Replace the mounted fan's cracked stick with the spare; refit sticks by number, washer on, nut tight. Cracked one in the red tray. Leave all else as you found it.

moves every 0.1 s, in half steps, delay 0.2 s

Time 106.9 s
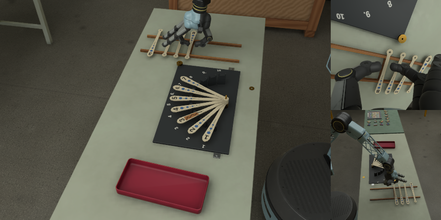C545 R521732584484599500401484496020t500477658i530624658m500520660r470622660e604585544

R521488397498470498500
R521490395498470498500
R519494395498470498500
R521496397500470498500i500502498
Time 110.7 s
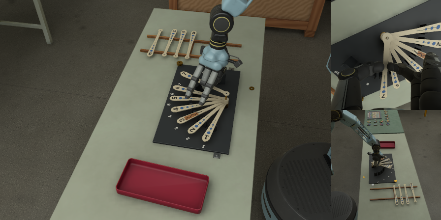C545 R535730514491599489438486423005t500484658i530608670m500512661r470612667e612572524

R500490506500502500500r500493504
R499480514500508500500
R499470530500518500500r500495502
R498468546500528500500
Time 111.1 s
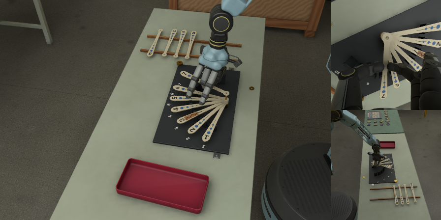C545 R535730515491599489438486423005t500484658i530607671m500512661r470603673e613572524

R497470566500534500500m500492495r500496501
R496476582500536500500r500496501
R493482596500536500500
R493488606500536500500
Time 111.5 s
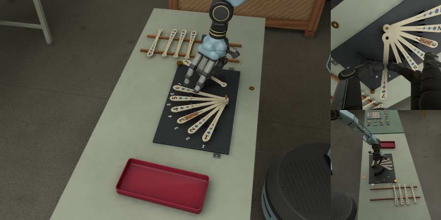C545 R534723524489599490425485436005t500484658i530608670m500512661r470597675e618569524

R493492608500534502500
R495498608502534502500
R495502608502532500500
R493508606500532500500
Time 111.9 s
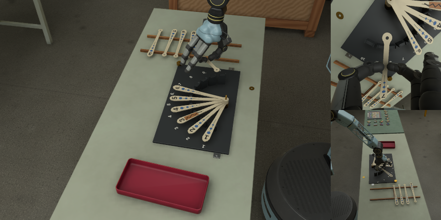C545 R533720545486599493411485458005t500484658i530608670m500512661r470594676e619570529

R493512608500532502500
R495516606502532502500
R495522604502534500500
R495530596502536500500
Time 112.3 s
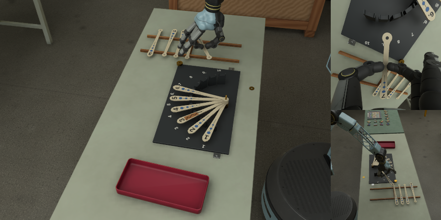C545 R531722568485599496403484480005t500484658i530608670m500512661r470594676e616573536

R494538586502536500500
R497542572502536502500
R498550552502530502500
R498556534502522502500
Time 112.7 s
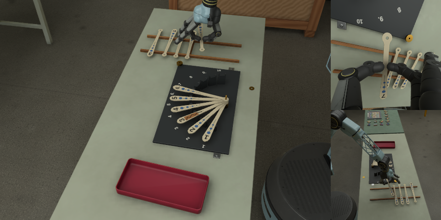C545 R530728588484599500401484505005t500484658i530608670m500512661r470594676e610580543

R499552516502512500500
R500546504
R500534500
R500524500t500503499m500491494
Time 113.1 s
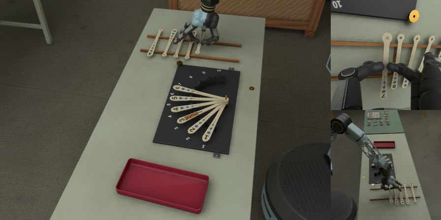C545 R530738597484599503404484522005t500484658i530608670m500512661r470594676e604587548

R500516498
R500510498
R500504500
hold
